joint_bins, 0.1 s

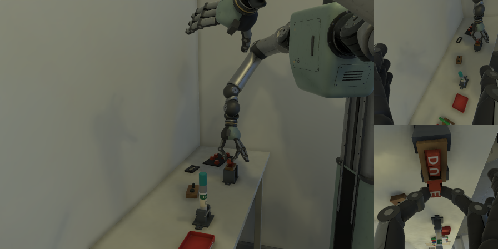R joints 32 84 -79 117 -35 -10 -47, 309 -349 115, 10 30 -95, -91 41 3, 10, tips 0 -15 145, 23 78 145, 0 12 147, -23 83 143. L joints 43 78 -7 123 -59 42 144, 449 204 654, 22 -88 -41, -90 -3 -43, 126, tips 0 76 145, 23 -74 147, 0 -74 147, -23 -74 147. Torso joints 881. Base. Camera 590 1037 636, -6 -97 -25, -100 7 -3

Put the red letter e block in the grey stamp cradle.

127 127 128 127 129 128 127 0 128 128 128 128 128 128 128 128 128 128 128 128 128 128 128 128 128 128 128 255 128 128 128 128 128 128 128 128 128 128 128 128 128 128 128 128
